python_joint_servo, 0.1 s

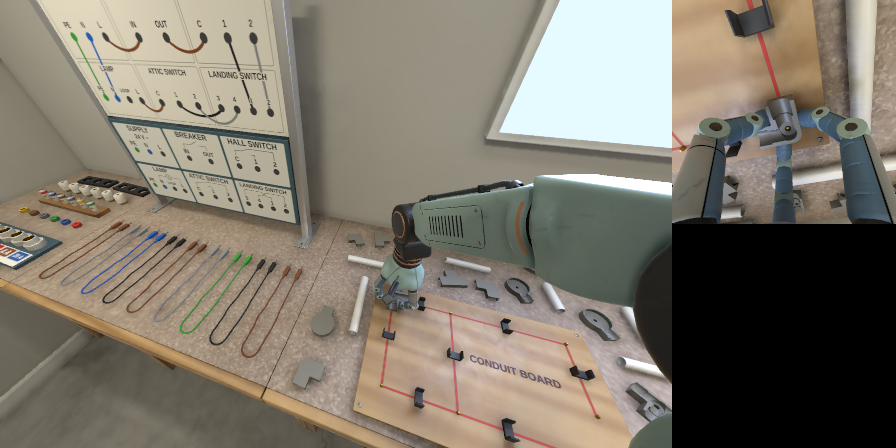R joints -18 9 109 -5 51 -16, 405 125 26, 0 -1 -100, 80 60 -1, 31, tips 0 -23 146, 21 12 146, -20 12 146. Torso joints 134. Base. Camera 70 224 543, 75 12 -65, 16 -99 0
arm.servo_j([-0.308, 0.164, 1.895, -0.091, 0.893, -0.284])
arm.gripper.move(0.031)
arm.move_thumb(0.000, -0.023, 0.146)
arm.move_index(0.021, 0.012, 0.146)
arm.move_middle(-0.020, 0.012, 0.146)
torso.move(0.134)
base.move(0.000, 0.000, 0.000)

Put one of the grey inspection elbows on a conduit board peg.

arm.servo_j([-0.307, 0.166, 1.896, -0.090, 0.889, -0.284])
arm.gripper.move(0.017)
arm.move_thumb(0.000, -0.018, 0.144)
arm.move_index(0.015, 0.008, 0.144)
arm.move_middle(-0.014, 0.007, 0.144)
